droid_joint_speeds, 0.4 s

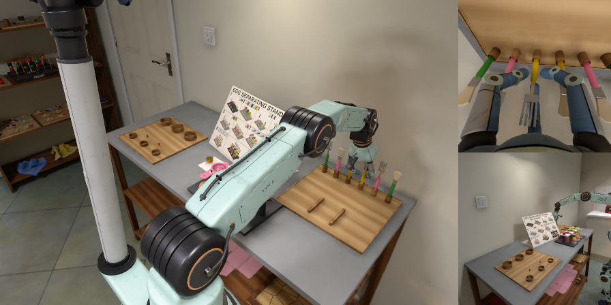R joints -1 65 41 -8 50 -55, 766 -21 915, 31 -11 -94, 49 87 6, 23, tips 0 -20 146, 17 10 146, -17 10 146. Torso joints 309. Base. Camera -191 -312 1596, 57 61 -55, 72 -70 -2

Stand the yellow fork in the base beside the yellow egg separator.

[0.00, 0.02, 0.00, 0.00, -0.02, 0.00, 0.90, 0.000, -0.008, 0.006, 0.010, 0.006, 0.007, -0.009, 0.007, 0.007, 0.000, 0.000, 0.000, 0.000]
